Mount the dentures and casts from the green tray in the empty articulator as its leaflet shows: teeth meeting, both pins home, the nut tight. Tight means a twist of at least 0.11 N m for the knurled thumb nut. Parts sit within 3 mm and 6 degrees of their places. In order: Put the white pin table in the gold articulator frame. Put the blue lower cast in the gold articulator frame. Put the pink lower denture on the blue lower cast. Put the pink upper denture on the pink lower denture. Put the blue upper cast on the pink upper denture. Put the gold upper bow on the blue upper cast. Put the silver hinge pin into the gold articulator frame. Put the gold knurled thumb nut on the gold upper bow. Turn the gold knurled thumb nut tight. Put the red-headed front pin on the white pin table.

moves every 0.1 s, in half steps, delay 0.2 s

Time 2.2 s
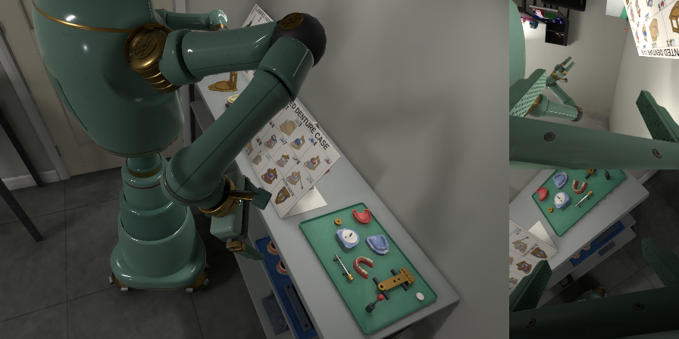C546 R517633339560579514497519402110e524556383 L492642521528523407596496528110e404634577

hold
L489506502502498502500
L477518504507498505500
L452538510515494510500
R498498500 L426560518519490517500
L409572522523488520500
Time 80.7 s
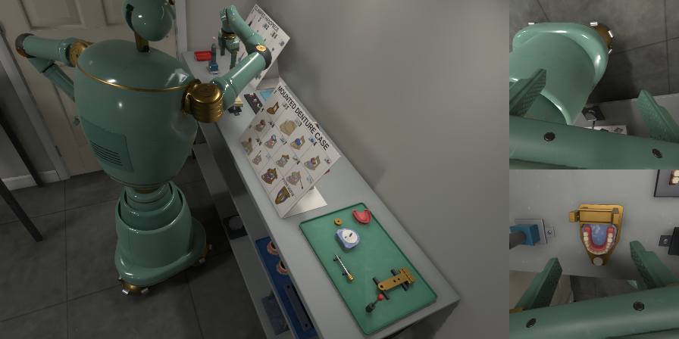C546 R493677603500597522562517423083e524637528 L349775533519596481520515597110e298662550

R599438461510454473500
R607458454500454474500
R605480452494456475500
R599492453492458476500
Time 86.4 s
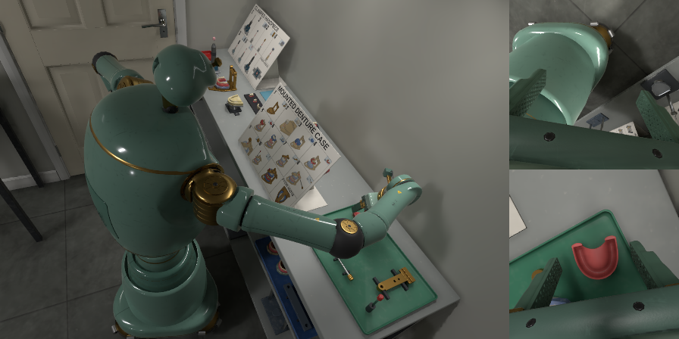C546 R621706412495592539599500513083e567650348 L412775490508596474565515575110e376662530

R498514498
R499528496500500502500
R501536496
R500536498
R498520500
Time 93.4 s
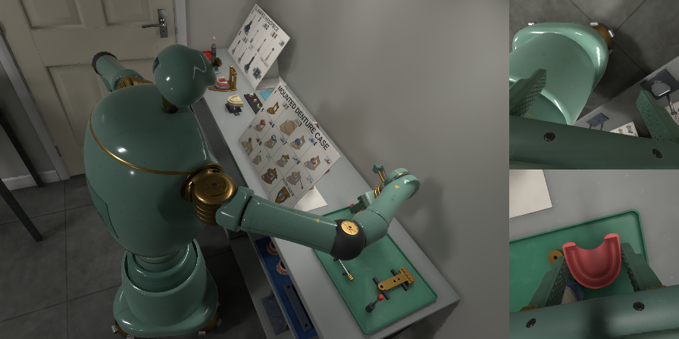C546 R614699410492595531594497534062e566646345 L412775490508596474565515575110e375662530

R489382529491546468500
R481386542498548475500
R469396556506550487500
R456412570514550498500
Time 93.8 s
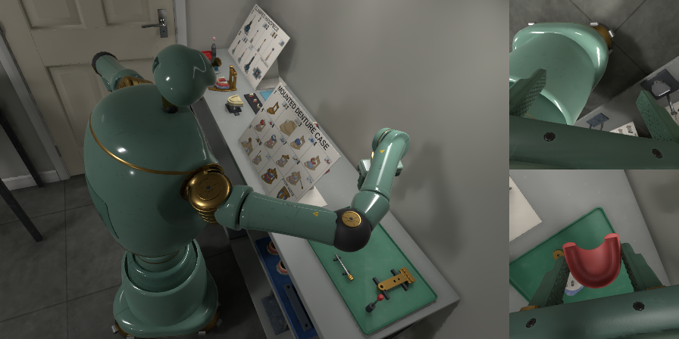C546 R612670415525595516597475499062e564631347 L412775490508596474565515575110e375662530

R444434584521548507500
R438454595522548512500
R435476599522546512500
R438492593522544512500
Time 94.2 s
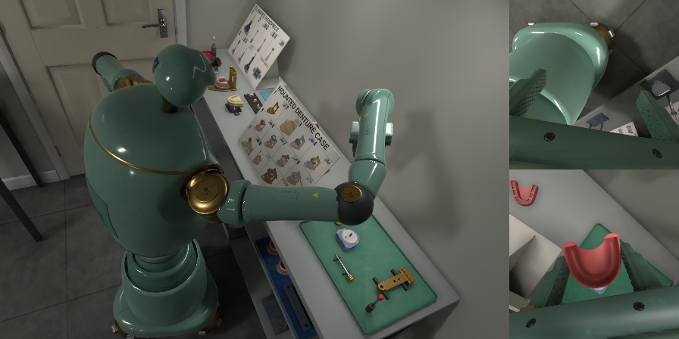C546 R602653431530594517590478462062e565624360 L412775490508596474565515575110e375662530

R452498569518534511500
R469500544513520508500
R485500520505510505500
hold
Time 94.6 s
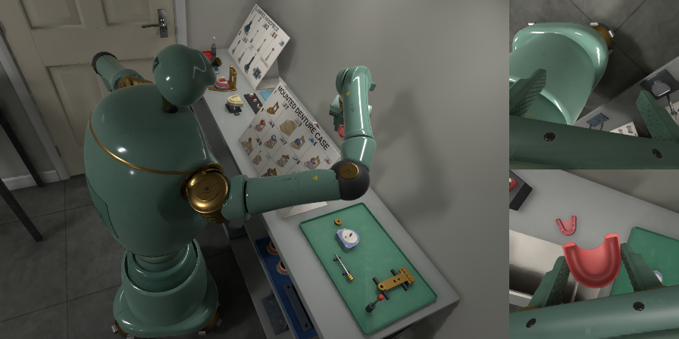C546 R591651448527594521576492436062e565624371 L412775491508596474565515575110e376662530

R500498500
hold
hold
B502505505
B507513515
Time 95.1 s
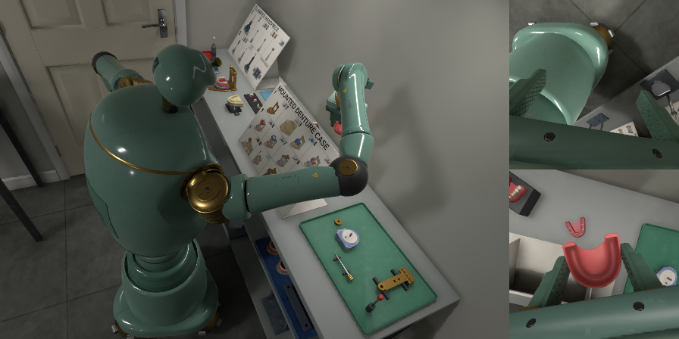C546 R590651450527594521575494434062e565623372 L412775490508596474565515575110e376662530

B511522525
B515531534
B518538542
B521544550
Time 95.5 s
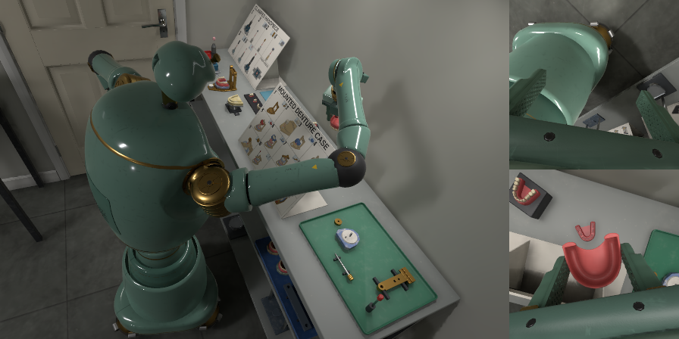C546 R587651462526594523577494437062e566624383 L407775495509596474561515577110e370662533

B523550555
B525554559
B525554560
B524554559
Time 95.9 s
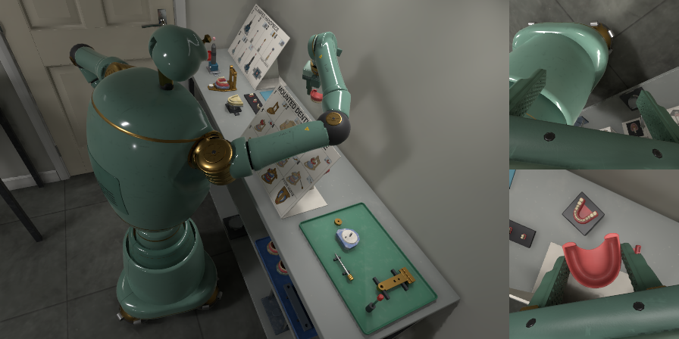C546 R571651508522594526587494450062e562624433 L388775512513596476548515586110e341662545

B523552557
B522547553
B520541546
R503500494502500500500 B517535538
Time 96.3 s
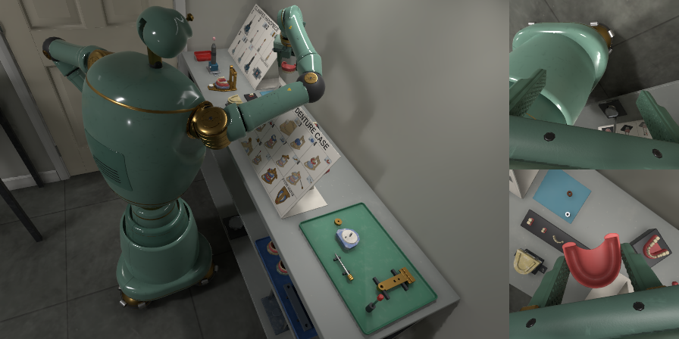C546 R546651554517594529594494466062e550623477 L365775526517596478532515593110e314662549

B513527529
R501498496 B509517519
B504508509
hold
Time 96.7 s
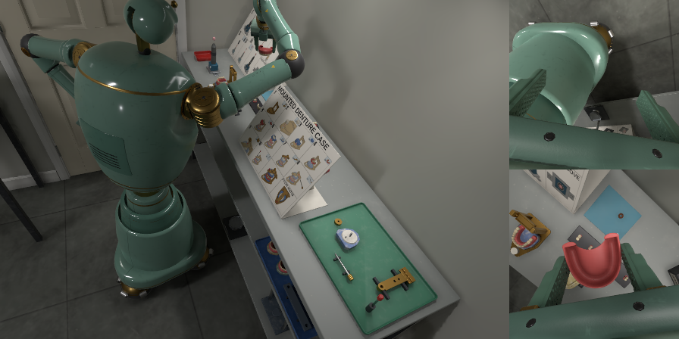C546 R527651579514594531597494476062e541624499 L350775532519596480523515596110e299662551

hold
hold
hold
hold
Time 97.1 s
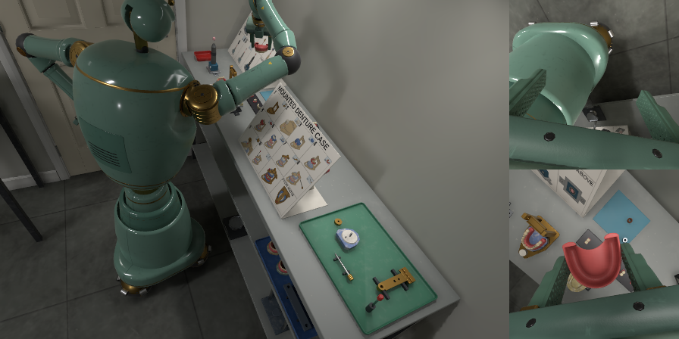C546 R526651581513594532597494477062e541624500 L349775532519596481522515596110e299662551

hold
hold
hold
R485508506500504500500
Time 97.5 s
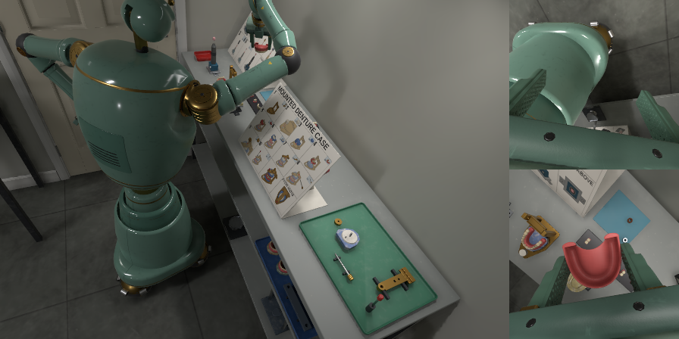C546 R526651581513594532597494477062e541624500 L349775532519596480522515596110e299662551

R467520515500512502500
R442538531503524507500
R420552544506536513500
R403562551510546524500
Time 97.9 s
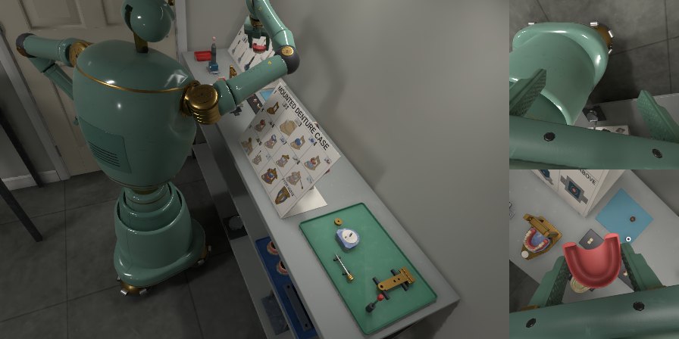C546 R521654583514594531595495471062e538625505 L349775532519596481522515596110e299662551

R400566553513552532500
R405574549512556528500
R412580544505558517500
R423588538496560497500
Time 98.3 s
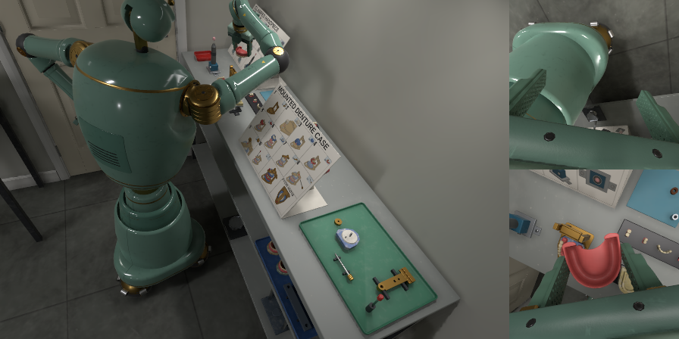C546 R502668594509594533578514439062e530636519 L349775532519596480522515596110e299662551

R436598530489560480500
R456600521488550474500e394516564
R476594512492536476500e414518545
R491572505496520485500e450516522
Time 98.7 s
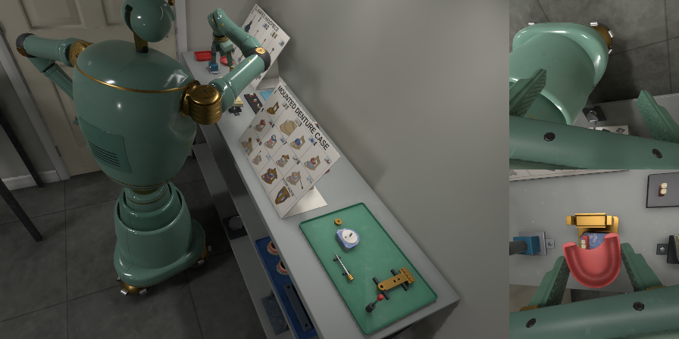C546 R487688602525594521546507411062e511642533 L349775532519596480522515596110e299662551

R498548500
R500522498
hold
hold
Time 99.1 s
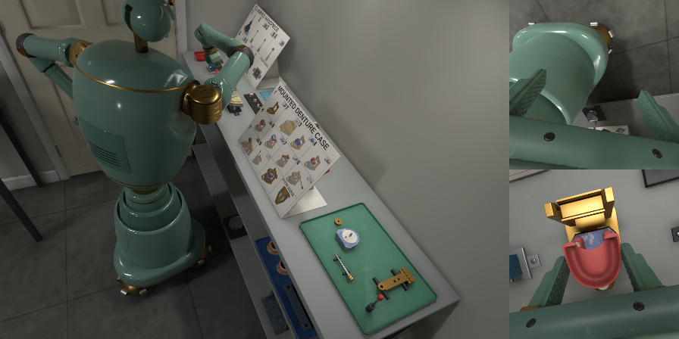C546 R484702604536592514534501406062e504646537 L349775532519596480522515596110e299662551

hold
R502500500
R506504501
R506506503
R508506503500498500500
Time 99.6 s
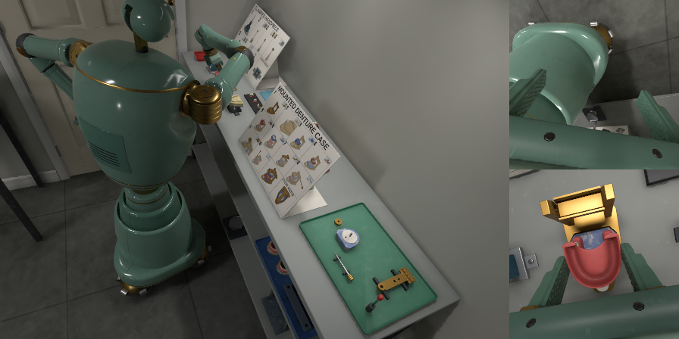C546 R485702604536592514535501406062e504646536 L349775532519596480522515596110e299662551

R506506503
R506506503500498500500
R502508502
R500510500
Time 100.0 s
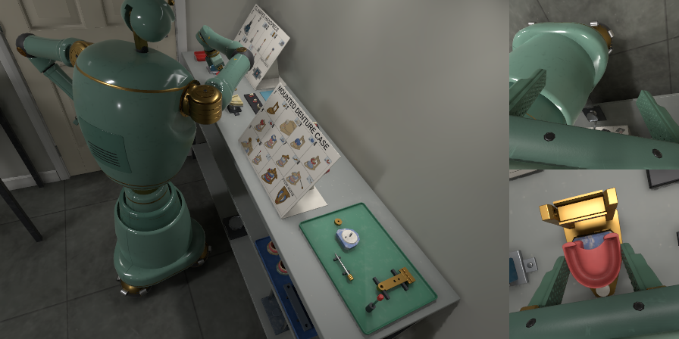C546 R486704605535592514535501406062e504647536 L349775532519596480522515596110e299662551

R500510500
R500508500
R500506500
R500504498
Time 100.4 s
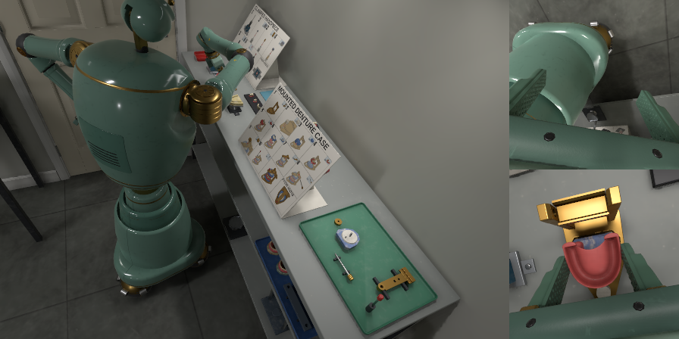C546 R486706605536592514536501407062e504648537 L349775532519596480522515596110e299662551

hold
hold
R500502498500500500513
R500500498
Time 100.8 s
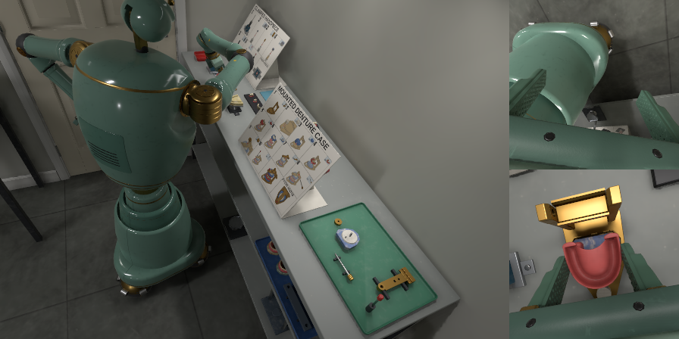C546 R486706605536592515536501407062e504648537 L349775532519596480522515596110e299662551

R500496500
hold
hold
hold
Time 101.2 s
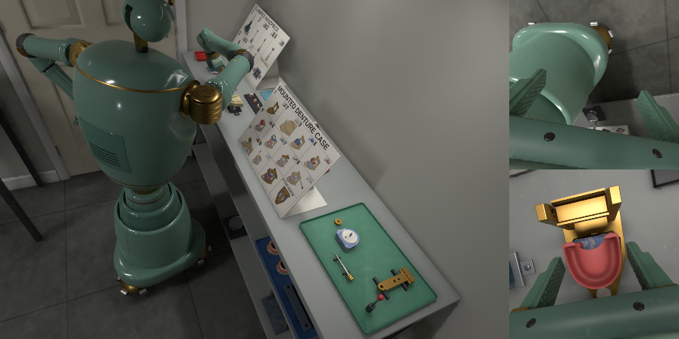C546 R486706605536592515536501407075e504648537 L349775532519596480522515596110e299662551

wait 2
R496486497
R494468497
R491440494502504502500
R489416490505508509500
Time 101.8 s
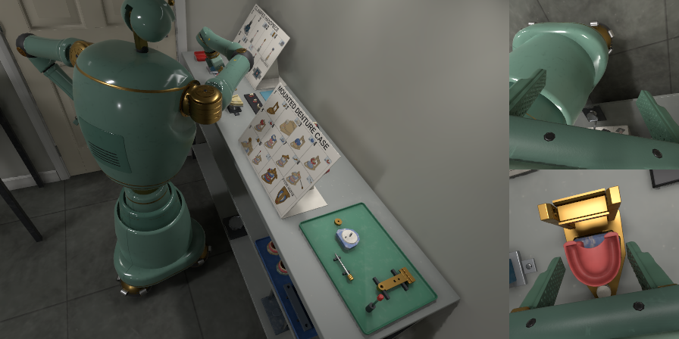C546 R486704605536592515536501407075e504648537 L349775532519596480522515596110e299662551

R494398485511514518500
R501386482516520527521
R512382478521524536500
R522382475522524538500
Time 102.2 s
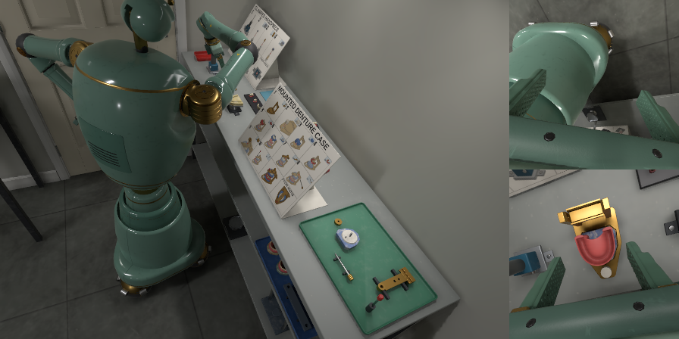C546 R484683602526595519526513404076e510636533 L349775532519596480522515596110e299662551

R537388470521528534500
R548392463518530529500
R564406454513534522500
R576422441506538515500
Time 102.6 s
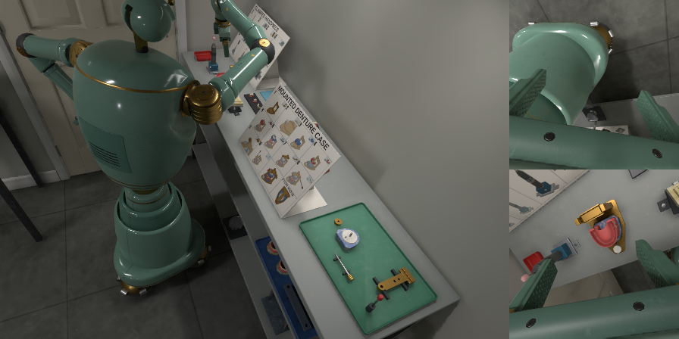C546 R491658596508595532502532405096e525629522 L349775532519596480522515596110e299662551

R588440431501540508500
R591454424499540506500
R592470422497540506500
R587482423497538504500
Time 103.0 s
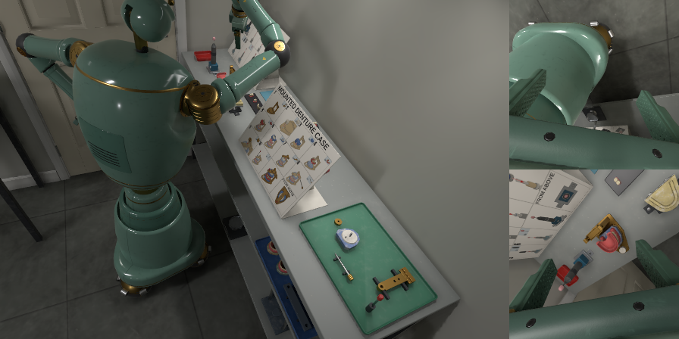C546 R508645581509594533473534410096e536624508 L349775532519596480522515596110e299662551

R568492440498528502500
R545498461498518502500
R521500483498510500500
R507500495
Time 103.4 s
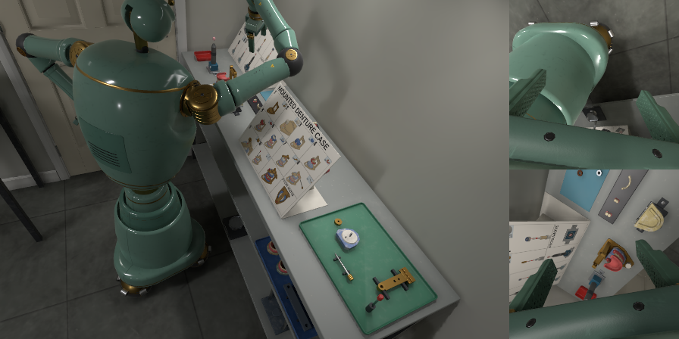C546 R523642569512595530454532417096e543623495 L349775532519596480522515596110e299662551

hold
R500500498
hold
B499498494
B498495483
